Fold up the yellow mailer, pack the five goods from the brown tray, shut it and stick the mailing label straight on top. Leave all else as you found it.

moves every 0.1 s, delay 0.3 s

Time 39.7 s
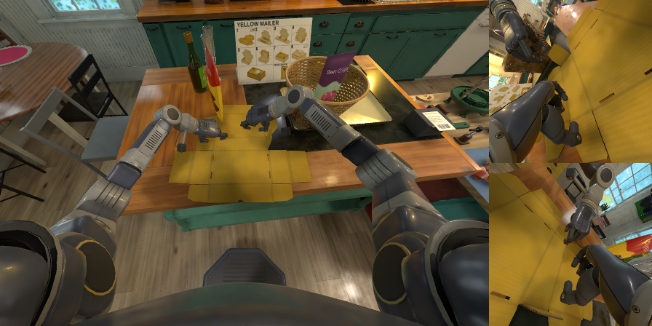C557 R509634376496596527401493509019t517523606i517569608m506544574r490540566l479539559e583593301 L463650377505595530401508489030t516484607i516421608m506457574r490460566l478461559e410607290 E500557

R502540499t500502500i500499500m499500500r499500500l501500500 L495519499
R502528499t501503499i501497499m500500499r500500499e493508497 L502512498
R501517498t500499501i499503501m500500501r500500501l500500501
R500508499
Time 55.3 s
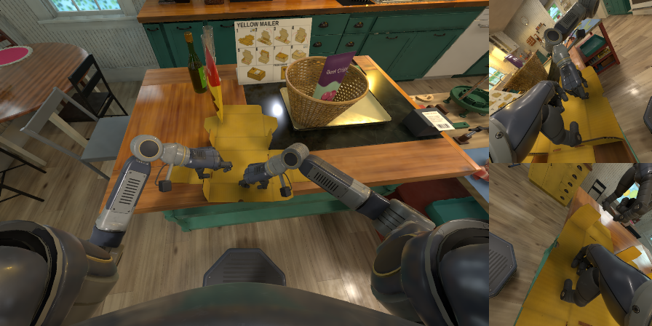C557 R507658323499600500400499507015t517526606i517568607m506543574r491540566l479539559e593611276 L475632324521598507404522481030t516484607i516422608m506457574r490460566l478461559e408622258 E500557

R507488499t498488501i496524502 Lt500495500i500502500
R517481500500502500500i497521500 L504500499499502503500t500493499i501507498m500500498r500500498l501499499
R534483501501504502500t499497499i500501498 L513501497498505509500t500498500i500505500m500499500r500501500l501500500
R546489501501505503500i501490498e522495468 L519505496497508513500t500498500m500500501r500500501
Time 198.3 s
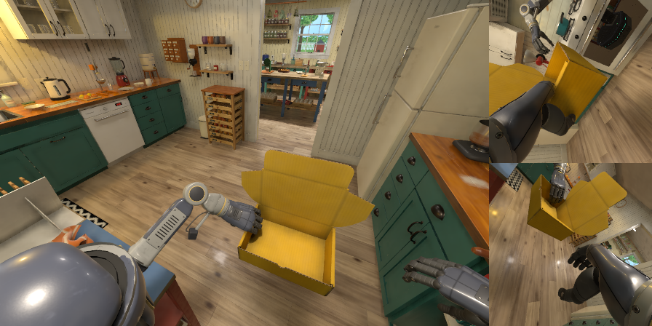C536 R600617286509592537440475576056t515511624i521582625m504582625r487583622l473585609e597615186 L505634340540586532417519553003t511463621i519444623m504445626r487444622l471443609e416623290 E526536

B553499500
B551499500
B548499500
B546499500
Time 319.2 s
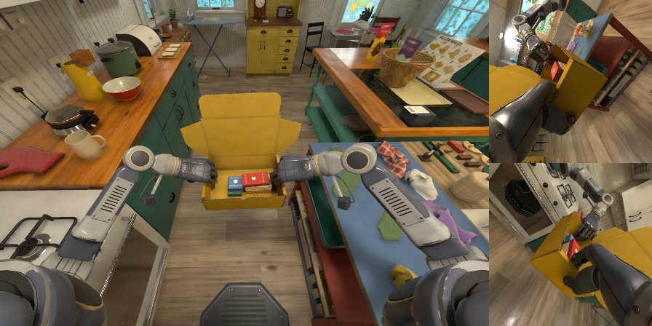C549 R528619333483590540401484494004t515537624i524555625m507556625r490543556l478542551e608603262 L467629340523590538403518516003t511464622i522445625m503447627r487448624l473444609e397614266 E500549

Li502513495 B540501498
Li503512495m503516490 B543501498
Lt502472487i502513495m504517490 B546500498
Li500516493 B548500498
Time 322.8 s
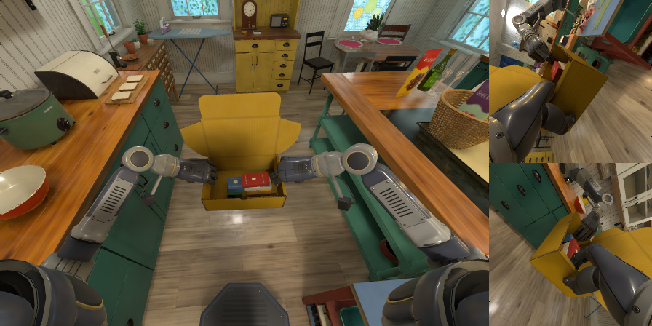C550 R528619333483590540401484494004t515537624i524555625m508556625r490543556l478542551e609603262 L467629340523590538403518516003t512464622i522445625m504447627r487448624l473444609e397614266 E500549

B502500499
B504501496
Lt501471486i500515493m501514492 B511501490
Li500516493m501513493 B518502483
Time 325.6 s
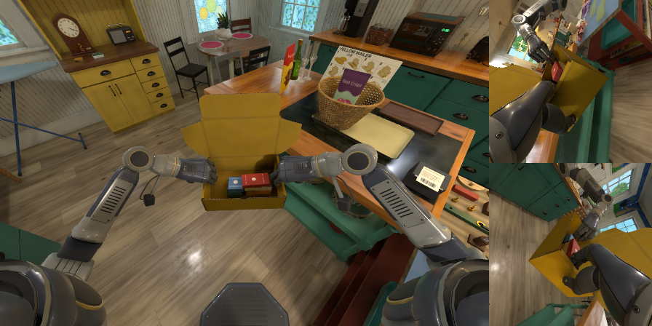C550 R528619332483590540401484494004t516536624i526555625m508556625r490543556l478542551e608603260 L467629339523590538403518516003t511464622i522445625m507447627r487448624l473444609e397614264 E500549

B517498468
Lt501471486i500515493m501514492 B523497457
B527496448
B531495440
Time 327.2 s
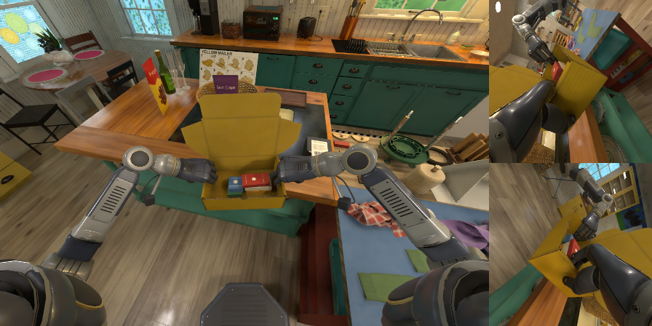C550 R528619333483590540401484494004t516536624i526555625m507556625r490543556l478542551e608603261 L467629340523590538403518516003t511464622i520445624m506447627r487448624l473444609e397614264 E500549

B507499486
Lm500513493
hold
Rt505528487i493480489
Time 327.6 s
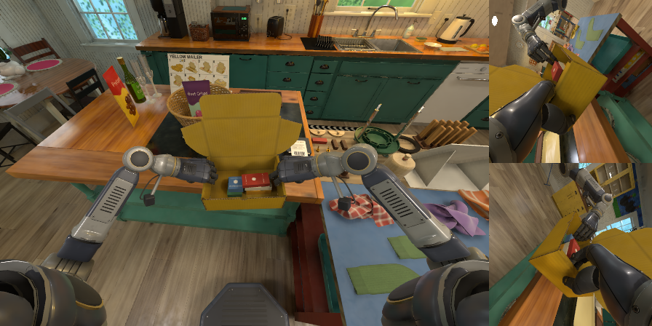C550 R528619332483590540401484494004t516536624i526555625m507556625r490543556l478542551e608603260 L467629339523590538403518516003t510464622i519445624m505447627r487447624l473444609e396614265 E500549

hold
hold
hold
hold
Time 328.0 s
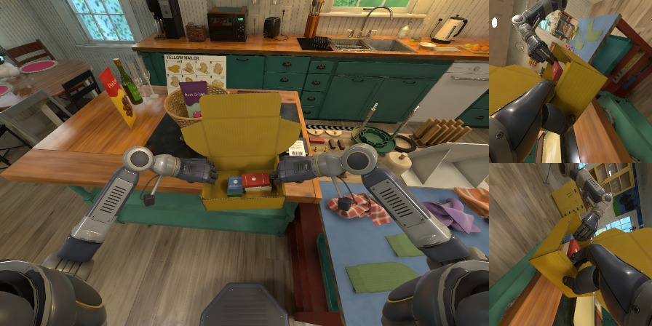C549 R528619333483590540401484494004t516536624i524555624m507556625r490543556l478542551e609603262 L467629340523589538403518516003t510464622i519445624m504447627r487447624l473444609e397614266 E500549

hold
R500506511 L500506511
R501513524 L501513525
R501516529500501501500 L501515531500501501500
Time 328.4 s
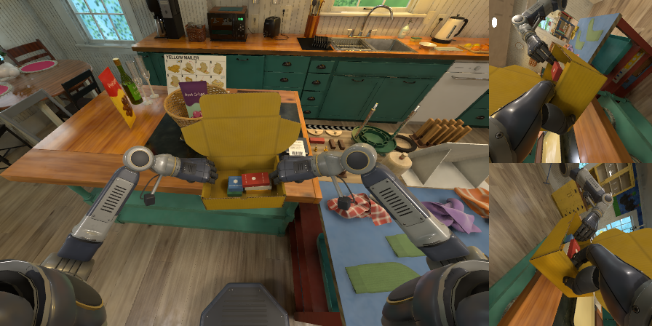C550 R528619333483590540401484494004t516537624i523555624m507556625r490543556l478542551e608603261 L467629340523590538403518516003t510464622i519445624m504447627r487447624l473444609e397614265 E500549

R501516529 L501514531
R501515527e492499517 L501514529
R501514526500501501500e492498518 L501513527
R501514526e490499518 L501513527501501500500
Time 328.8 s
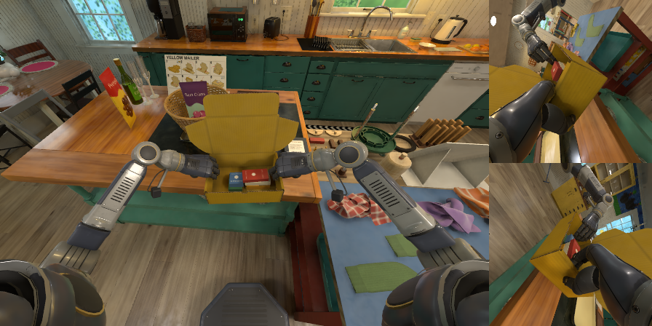C550 R529625342483590540401484495004t516537624i523555624m507556625r490543556l478542551e606604266 L468634349522590538403517517003t510464622i519445624m504447627r487447624l473444609e399612272 E500549

R501514527e489499518 L501514528
R501514528e488499519 L502514529500500501500
R501515527e487499519 L502514529500500501500
R501515524500501501500t505528487i496481490e487499517 L501514526
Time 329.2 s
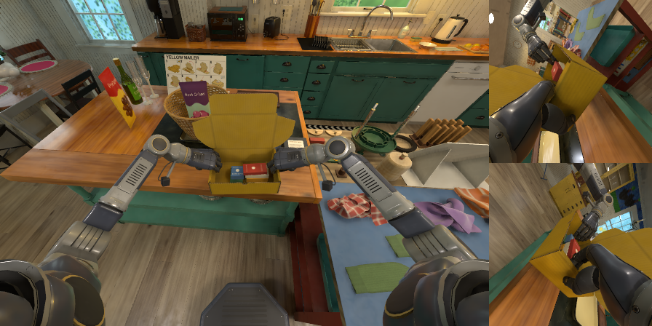C550 R530633356482590539402483496004t516536624i523555624m507556625r490543556l478542551e601603276 L468642365523590537403517518003t510464622i519445624m504447627r487447624l473444609e404608285 E500549

R501516520 L501515521501501500500
R500517513 L500517513
R500519506 L500519507
R500520502 L500520503
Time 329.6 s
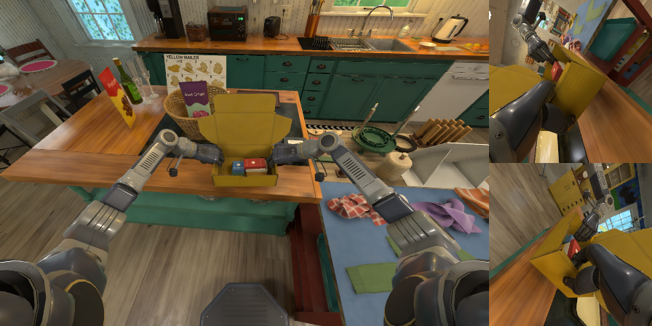C550 R530640367482590539402482496004t516536624i524555624m507556625r490543556l478542551e597603281 L469648376522590537403516518003t510464622i519445624m504447627r487447624l473444609e409605292 E500549

R500519500 L500519499
R500514498 L500515498
R500509497 L500509499
R500507498 L500506499
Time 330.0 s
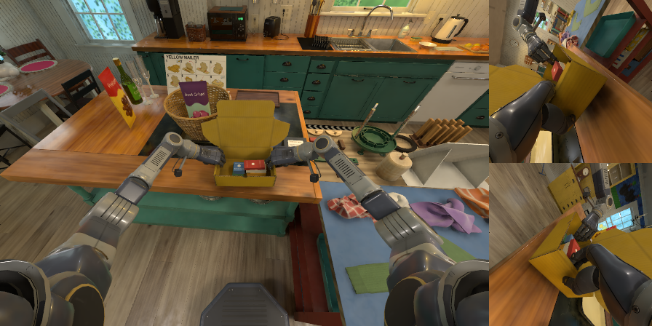C550 R531649372482590540402482497004t517536624i526554624m507556625r490543556l478542551e592605283 L469657381522590537403516519003t510464622i519445624m504447627r487447624l473444609e415605296 E500549

R500506498 L500505498
L500503498t503471486i500514494
hold
hold
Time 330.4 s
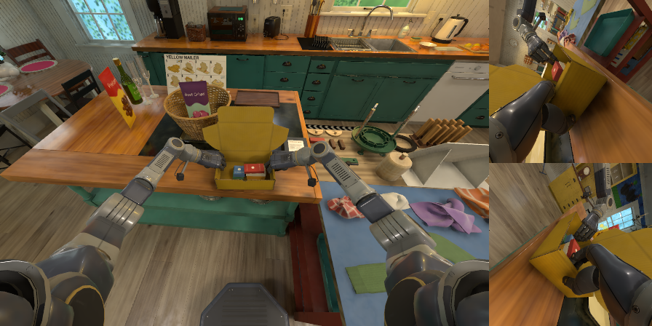C550 R531655372482590540402482497004t517536624i526554624m507555625r490543556l478542551e590608283 L469663381522590537403516519003t510464622i519445624m504447627r487447624l473444609e418606297 E500549

R500500499500500500500t501515495i496490496m499495498 Lt501485494i501507497m501507497r500504498
Rt500499500i500499500m500499500 Lt500501500i501500500m500501500r500501500
Rt500499500i500502500m500502500 Lt500501500i500498500m500499500r500498500l500498500
Rt500498500i501503500m500503500 Lt500502500i500497500m500497500r501497500l500497500
Rt500497500i500504500m500504500 Lt500503500i500496500m500496500r501496500l500495500
Rt500493500i500508500m500509500r500499502l500499502 Lt501507500i500492500m500489498r501493499l500492500
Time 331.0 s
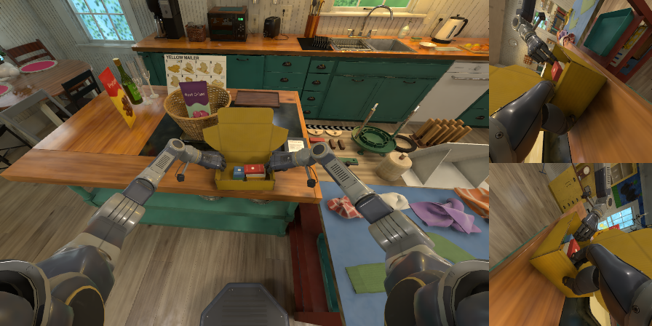C550 R530655372482590540402482497006t516535624i527555625m507556626r490543556l478542551e590608283 L469664381522590537403516519006t510466623i519444625m504446628r487447624l473444609e418606297 E500549

Rt499489500i499512500m500512500r500497503l500498504 Lt503517501i501481500m500476499r500477500l499485501
Rt499492500i498510501r500498506l500499503 L499499498t504515502i502478500m500481498r500481499l499486501
Ri498506501m499505500r500499504l501499505 Lt503509501i502480499r500489498l500488500
Li503488499m500499499r500496498l500493500
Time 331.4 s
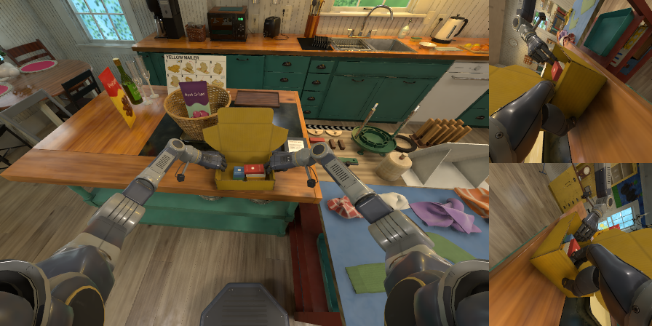C550 R531656372482590540402482497014t516531624i527560625m507561626r490543556l478541551e590608283 L469664381522590537403516519014t510469623i519439625m504441627r488443624l473439609e418606297 E500549

Ri499501500r500500502l501499504 Lt501500500i502497500
Rr500500502l500500502 Li500507501
Ri499500500r500500502l500500502 Li499510501m500503499
Rr500500502l500500501
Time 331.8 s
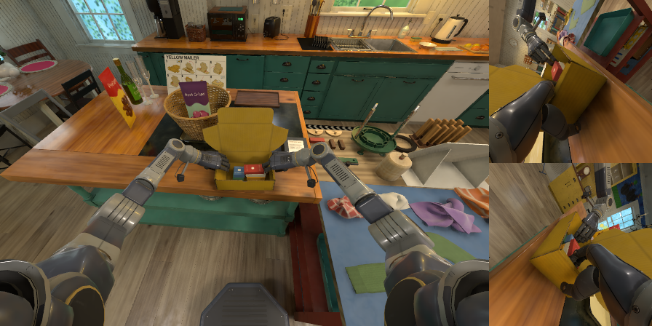C550 R531655372482590540402482497032t515524624i525570626m507570625r490541562l479540557e590608283 L469664381522590537403516519050t514483624i521415624m504421626r488425622l473423609e418606297 E500549

R500494499r500500502e503495503 L500496499i499505500
R500485498r500500502 L500490499i499504500m500500501e496494502
R500474497 L499485499
R500465495 L499484498i500503500m500499500
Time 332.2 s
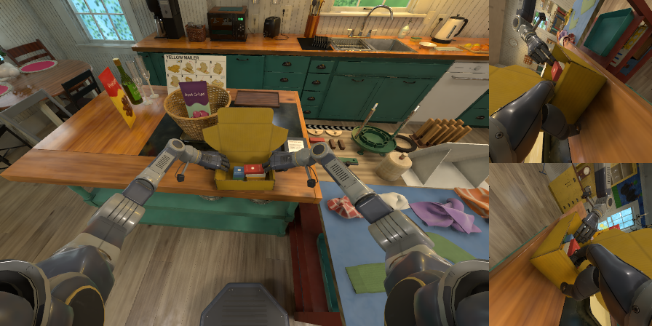C550 R531655372482590540402482497032t515523624i524570626m506570625r490541564l479539559e590608283 L469664381522590537403516519045t515483624i521421625m504424625r487423622l472421610e418606297 E500549

R501461494500502501500 L499479495501498500500
R501462494499504503500e511490499 L499470492503496499500
R498463495498507506500e510493497 L498465490504495497500i500502500
R497465496498511509500e508497494 L498465489504495497500
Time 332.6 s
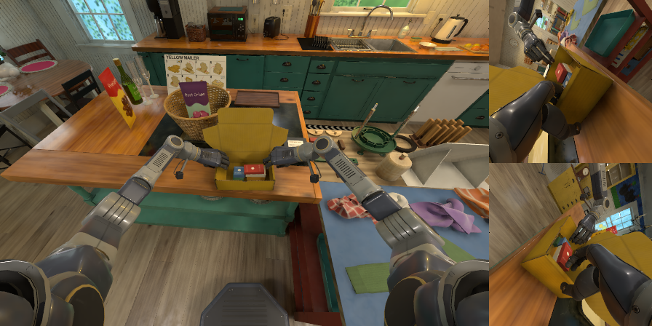C550 R531643371482590540402482497032t515523624i524570626m506570625r490541566l479539559e595604283 L469658380522590537403516519044t515483624i521424625m504424625r487423622l472421610e414605295 E500549

R497467497497514511500 L497471491501493496500i500499500
R496467497497514511500 L495480495497490494500
R496467497497514511500 L493487497494487492500
R496468498497514511500e506498494 L492492498493486491500
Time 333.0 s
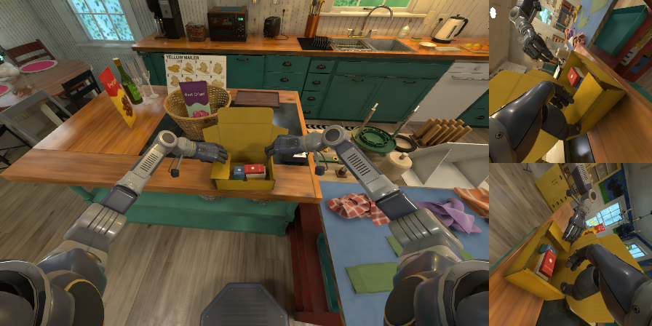C550 R530627369478589540405472511032t515523624i524570626m506570625r490541566l479539559e599602280 L469643377522587544402519512043t515483624i521426625m504424625r487423622l472421610e406607288 E500549

R496468497497514511500e507496495 L492494499493486491500
R496467497497514511500 L492493499492486491500
R495468499497514511500 L492493498492485491500e495503491
R495471501496513511500 L491493498492485492500
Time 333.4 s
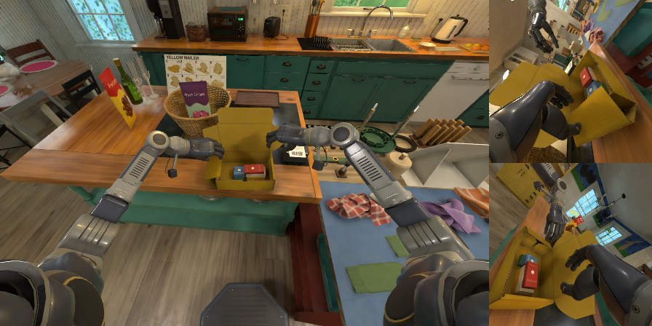C550 R528613369472587541416457533032t515523624i524570626m506570625r490541566l479539559e602601277 L465638376524588540405530490044t515483624i521424625m504424625r487423622l472421610e405610283 E500549

R494474504495513511500 L491494498492486492500
R493477507494513511500 L491494499493486491500
R492479511493512511500 L491494499493486491500
R491481513492512511500 L492493499492486491500
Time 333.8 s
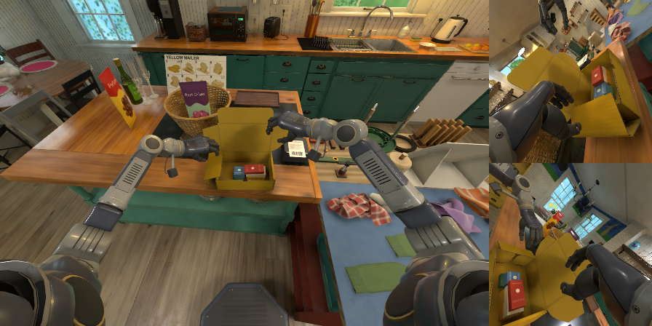C550 R526599369467584543433447552032t515523624i524570626m506570625r490541566l479539559e603599277 L462635376527590535415539465044t515483624i521424625m504424625r487423622l472421610e403612278 E500549

R491483514492512511500 L491494498492485491500
R492483515492512511500e491493517 L491494498492485492500
R492483515492512511500e489492518 L492493498492486492500
R491483515492512511500e487494518 L492493498493486491500
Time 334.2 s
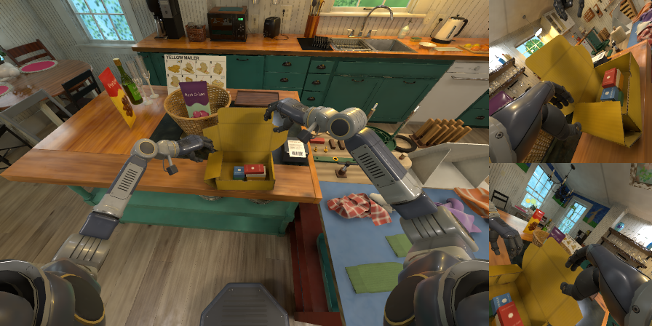C550 R523591374461583541451444567032t515523624i524570626m506570625r490541566l479539559e601597282 L458633376532590531429544445044t515483624i521424625m504424625r487423622l472421610e402614275 E500549

R491483515492512511500e485494518 L491494498493486491500
R491484515492512511500e484494518 L491494498492485491500
R493489521494510509500e484493517 L492494498492485491500
R496499532496506506500e483491517 L492494498492486492500
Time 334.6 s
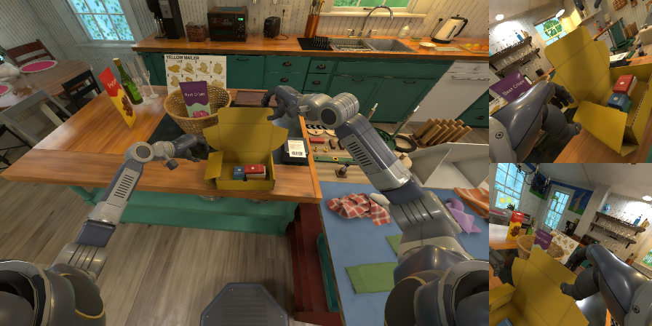C550 R518582382454580538477448582032t515523624i524570626m506570625r490541566l479539559e595593292 L454630375538588527453544424044t515483624i521424625m504424625r487423622l472421610e402616270 E500549

R499503529 L491493499492486492500
R500502513500501501500 L492494499492486491500
L492494497492485491500
R501499498 L492493496492485492500
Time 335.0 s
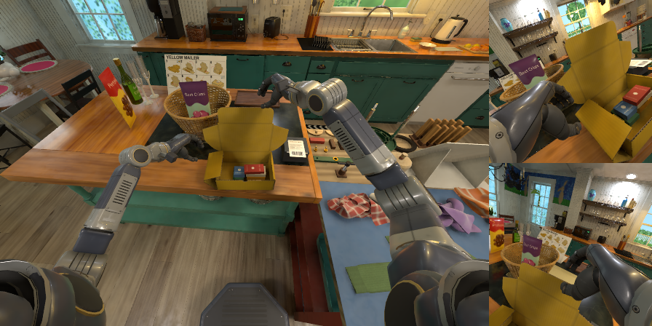C550 R516579392449578537493453588032t515523624i524570626m506570625r490541566l479539559e590590298 L451627375543586526474539412044t515483624i521424625m504424625r487423622l472421610e402618267 E500549

L491493497492486491500e500501500
L492494498492486491500e500500501
L492494499492486492500
L492494499492486492500
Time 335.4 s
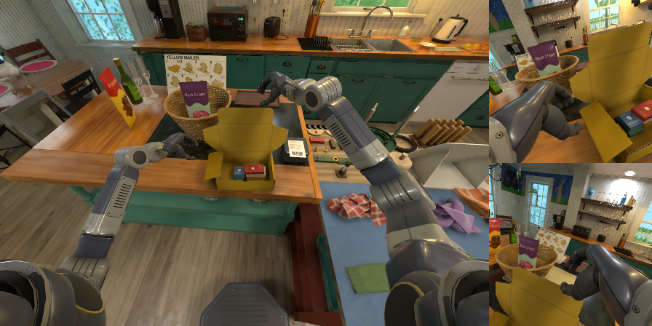C550 R516580396449577538494453588032t515523624i524570626m506570625r490541566l479539559e588590299 L447624374550583526503528404044t515483624i521424625m504424625r487423622l472421610e404620265 E500549

L492494498493485491500
L492494497493485491500
L494495497494489493500
L497497498497495497500
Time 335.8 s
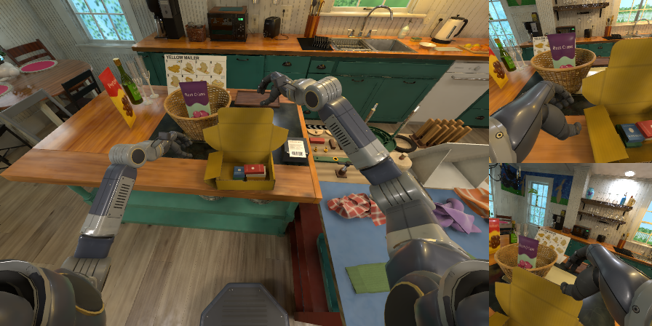C550 R516580396449577538494453588032t515523624i524570626m506570625r490541566l479539559e588590299 L443622374554580527524516404044t515483624i521424625m504424625r487423622l472421610e405620266 E500549

hold
hold
hold
hold
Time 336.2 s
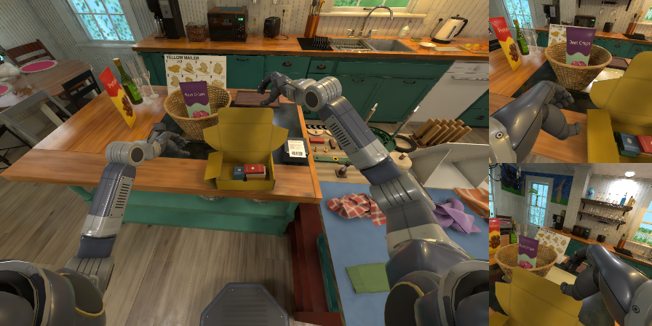C550 R516580396449577538494453588032t515523624i524570626m506570625r490541566l479539559e588590299 L441620374557576529540505409044t515483624i521424625m504424625r487423622l472421610e406620266 E500549

L501499499
R500498498 L501498498
R500497498 L501498498
hold
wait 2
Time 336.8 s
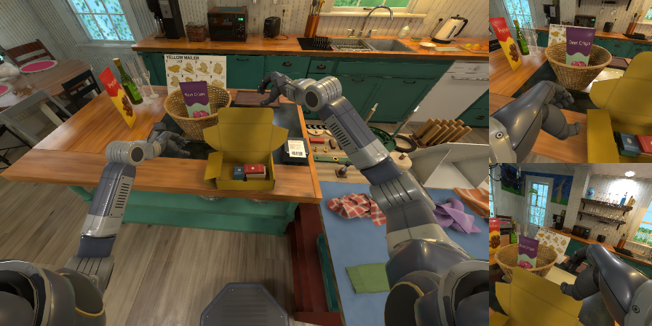C550 R516580396449577538494453588032t515523624i524570626m506570625r490541566l479539559e588590299 L441620374557577529540505409044t515483624i521424625m504424625r487423622l472421610e406620267 E500549

Lt500501500i500498500
Lt500507501i501491501m500495501r500506498l500502500
Lt500517502i502480502m501486502r501523487l503516497
Lt500524500i502478500m502476501r502534467l506535482
Lt501522497i502481497m502476499r502530453l507538460
Li501490497r502513461l504523456
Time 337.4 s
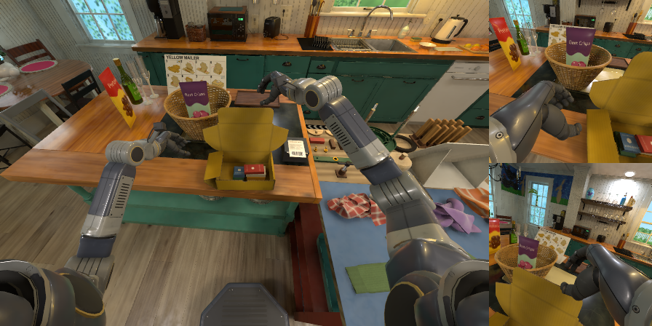C550 R516580396449577538494453588032t515523624i524570626m506570625r490541566l479539559e588589299 L441620374557577529540505409052t515487625i521419626m504421626r488426621l472422610e406620267 E500549

Lm501492499r501503477l501506472
Ll500499487
Lm500499500r500500497l500499496
Lr500500498l500499497
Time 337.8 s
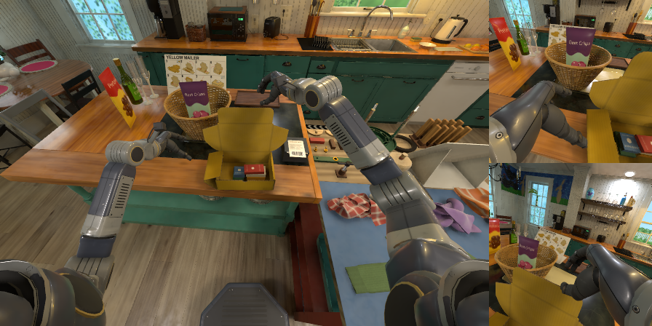C550 R516580396449577538494453588032t515523624i524570626m506570625r490541566l479539559e588589299 L441620374557577529540505409096t515511623i523399626m506395625r490460572l479463567e406620267 E500549

hold
hold
hold
hold
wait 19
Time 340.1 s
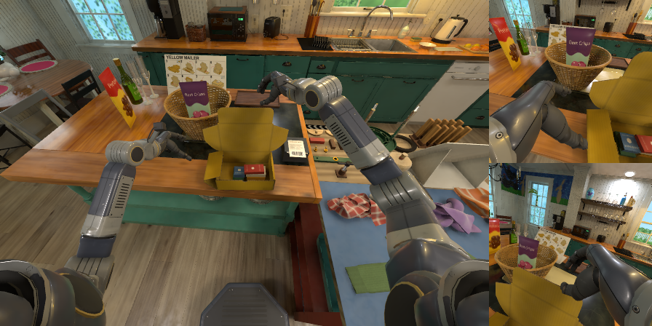C550 R516580396449577538494453588032t515523624i524570626m506570625r490541566l479539559e588589299 L441620374557577529540505409096t515512623i523396625m506394625r490460566l479461560e406620267 E500549

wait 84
Lr500500501
Li499498499m499500500r499501514l501501504
Li498498499r498489539l501500525
Lm498500500r496459553l497477546
Lr498433540l492442540
Lr499449518l492439519
Lr501473502l496457497
Lr500490498l500486495
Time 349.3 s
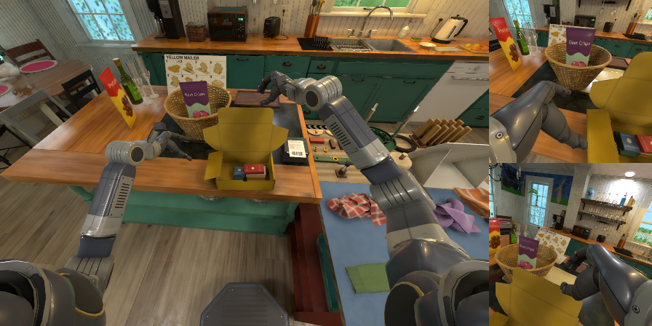C550 R516580396449577538494453588032t515523624i524570626m506570625r490541566l479539559e588589299 L441620374557577529540505409096t515512623i521398625m505394625r487439615l478453598e406620267 E500549

Ll500493496
hold
R501499487t500501500i500499500m500499500 L502501499503503502500
R502499468501499499500 L504503499508508504500
